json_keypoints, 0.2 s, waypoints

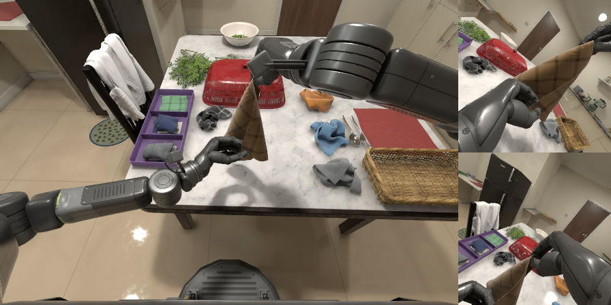R 466 -60 381, 36 25 -90, 89 18 41, 0, tips 16 48 121, 18 57 126, 4 53 124, -13 50 122, -28 52 109. L 408 -41 204, 6 -99 -13, -100 -6 0, 5, tips 16 -40 122, 21 -59 124, 4 -62 124, -12 -61 121, -27 -64 109. Base. Head 0 52. Camera 78 0 642, 60 0 -80, 0 -100 0
{"right": {"points": [423.2, -89.9, 488.6, 457.5, -61.6, 376.7, 475.3, -58.0, 384.9], "thumb": [15.5, 47.7, 121.4], "index": [18.2, 57.0, 125.6], "middle": [4.4, 52.9, 123.9], "ring": [-12.7, 49.7, 121.8], "little": [-28.0, 52.4, 109.5]}, "left": {"points": [400.4, 78.0, 219.7, 395.4, -41.5, 204.2, 420.3, -40.0, 204.0], "thumb": [15.6, -40.1, 121.6], "index": [21.1, -58.5, 123.8], "middle": [4.0, -61.5, 124.3], "ring": [-12.4, -61.2, 121.3], "little": [-27.5, -63.7, 109.5]}, "base": [0.0, 0.0, 0.000], "head": [0.001, 0.906]}

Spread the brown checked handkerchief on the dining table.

{"right": {"points": [423.6, -89.3, 489.2, 457.8, -61.2, 377.2, 475.7, -57.6, 385.4], "thumb": [18.9, 69.4, 109.4], "index": [19.8, 38.8, 117.8], "middle": [4.7, 47.2, 121.3], "ring": [-12.7, 49.6, 121.9], "little": [-27.9, 52.4, 109.5]}, "left": {"points": [400.6, 77.6, 219.5, 393.2, -42.1, 204.0, 422.9, -40.2, 203.9], "thumb": [14.7, -33.2, 124.6], "index": [21.1, -61.6, 125.8], "middle": [4.0, -61.6, 125.3], "ring": [-12.5, -60.9, 121.3], "little": [-27.3, -62.8, 109.4]}, "base": [0.6, -0.1, 0.000], "head": [-0.001, 0.904]}
